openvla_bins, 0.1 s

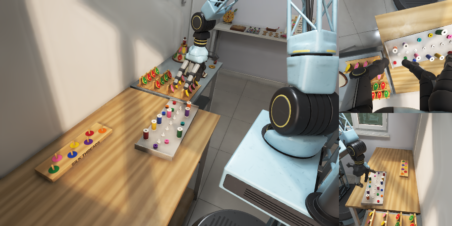R 128 -171 1111, -7 82 57, -62 41 -67, 33, tips 0 -29 176, 30 125 157, 0 27 178, -30 125 157. Camera 713, 6 -81 -58

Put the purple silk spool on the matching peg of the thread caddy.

127 133 129 128 128 130 56 128 128 128 128 128 128 128 128 128 128 128 128
